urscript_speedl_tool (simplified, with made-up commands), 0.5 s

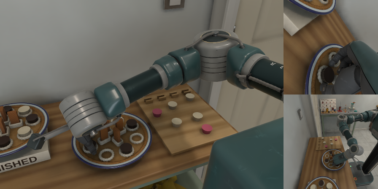R -141 479 472, 17 98 13, -49 -3 87, 24, tips 14 19 124, 15 74 125, 7 43 74, -10 41 65, -21 40 59. Base. Camera 528, 0 56 83, 100 0 0

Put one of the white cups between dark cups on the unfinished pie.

speedl(in_tool([-0.081, -0.001, -0.092, 0.01, 0.05, 0.11]), a=5)
rq_move(170)
set_thumb([0.002, -0.009, 0.000])
set_index([0.000, 0.009, 0.000])
set_middle([0.000, 0.000, 0.000])
set_ring([0.000, -0.002, 0.000])
set_little([-0.001, -0.002, 0.001])
set_base([0.000, 0.000, 0.000])
